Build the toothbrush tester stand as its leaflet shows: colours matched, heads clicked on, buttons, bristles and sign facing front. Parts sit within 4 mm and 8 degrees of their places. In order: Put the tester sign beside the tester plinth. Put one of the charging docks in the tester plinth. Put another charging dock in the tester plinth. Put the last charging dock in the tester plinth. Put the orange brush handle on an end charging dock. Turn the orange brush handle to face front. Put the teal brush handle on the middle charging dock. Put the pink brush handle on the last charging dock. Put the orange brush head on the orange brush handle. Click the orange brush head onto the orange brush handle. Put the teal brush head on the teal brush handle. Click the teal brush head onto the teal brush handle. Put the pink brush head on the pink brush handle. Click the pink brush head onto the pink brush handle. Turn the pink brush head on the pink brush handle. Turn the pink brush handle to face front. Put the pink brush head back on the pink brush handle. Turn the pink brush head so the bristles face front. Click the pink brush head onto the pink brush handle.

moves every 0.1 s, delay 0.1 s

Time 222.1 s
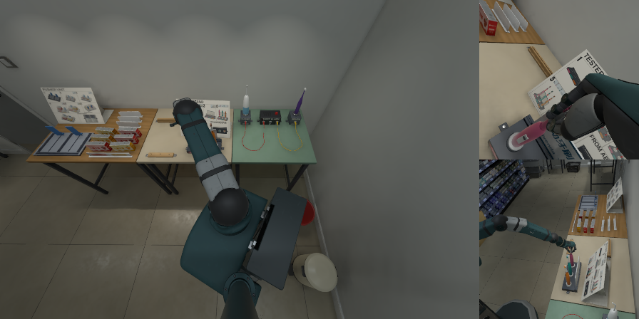C557 R405701444495600498462500592002t514535624i524549625m506555625e453594358 E436557

R498499499502493495500
R499499499502493496500
R499500500502494497500
R499499500501497498500
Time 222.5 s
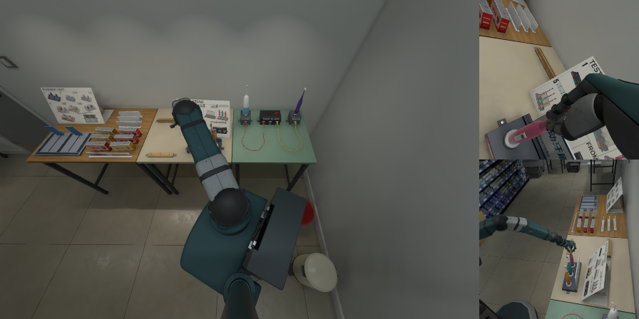C557 R404701444502600501452500588002t514536624i524549625m506555625e452594357 E436557

hold
hold
Rt504513496i499498498m500493497
Rt503510497i500502501m500495498
Rt501503499i500499500m500498499
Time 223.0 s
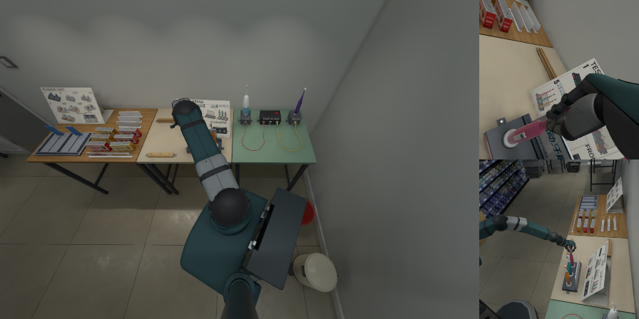C557 R404701444503600502451500587002t514536624i524549625m506555625e452594357 E436557

Rt500499500i500501500m500501500
Rt499496500i500502500m500503500
Rt500495500i500505501m500505500
Rt500493500i500516501m500509500
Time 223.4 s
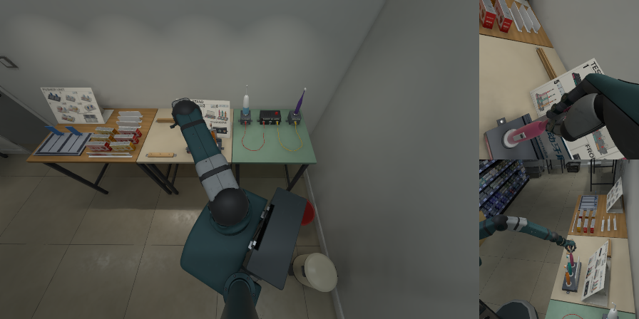C557 R404701444503600502451500587005t514533624i524550626m506556625e452594357 E436557

Rt501495500i500516500m500506500
Rt501500500i500511500
Ri500503499
hold
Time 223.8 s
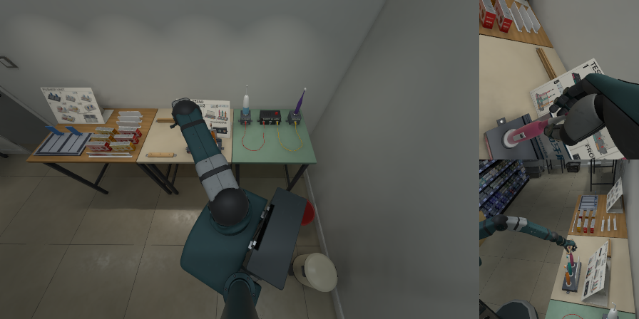C557 R404700444503600502451500587021t515528624i523564626m506564625e452594357 E436557

hold
hold
R501501500499502501500
R501501500499504503500
R501500501499505503500
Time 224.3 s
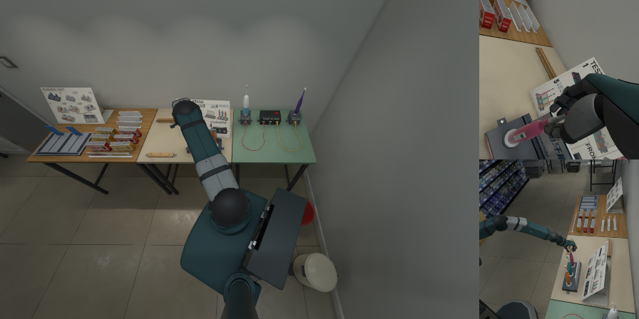C557 R404701444502600501453500588018t515530624i524563626m506564625e452594357 E436557

R502500501498504503500
R501500500499503502500
hold
hold
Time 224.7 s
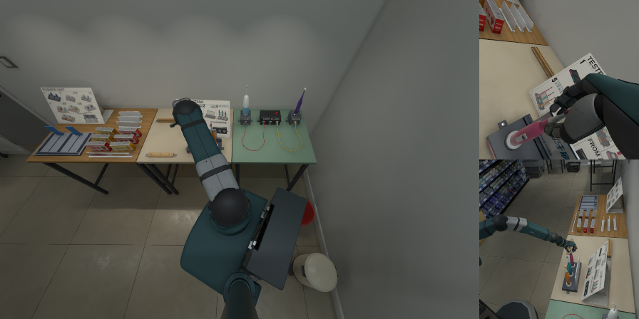C557 R405701444498600499458500591018t515530624i524563626m506564625e452594357 E436557

Rt500505500i500494500m501495500
hold
Ri500494500m500495500
Rt500504500i500494500m500494500
Rt500504500i500494500m500494500
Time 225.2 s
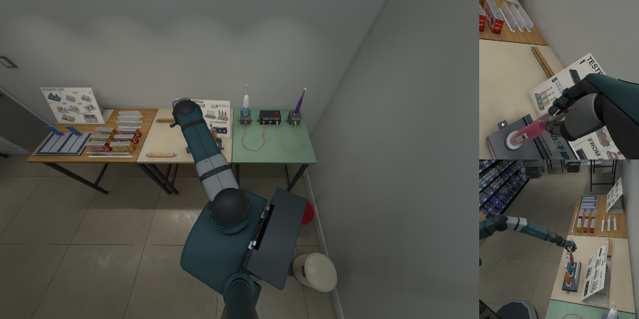C557 R405701444498600499458500591009t515534624i524558626m507559626e452594357 E436557

Rt500499500i500494499m500497499
Rt500506498i499497498m499497498
Rt501513495i499496497m499495496
Ri499498498
